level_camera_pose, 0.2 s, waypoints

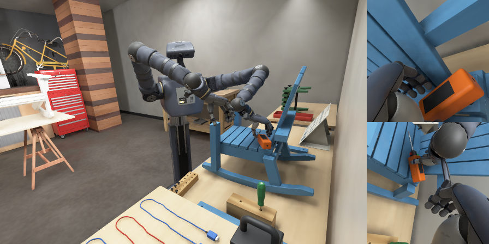R 155 252 772, 20 92 -35, 87 0 49, 63, tips 15 8 124, 21 86 125, 4 86 125, -12 87 122, -26 82 111. L 398 389 902, 17 98 13, -98 15 12, 51, tips 15 -14 125, 21 -80 126, 4 -80 126, -13 -80 122, -27 -82 109. Base. Camera 664, -2 30 95, 100 7 0
R539563443520592465587500549063t500500500i500500500m500500500r500500500l500500500 L599597476517598513402515512051t500500500i500500500m500500500r500500500l500500500 B500500500

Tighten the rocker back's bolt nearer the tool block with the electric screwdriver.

R539563443520592465587500549062l499504499 L600601476517598512402515512051
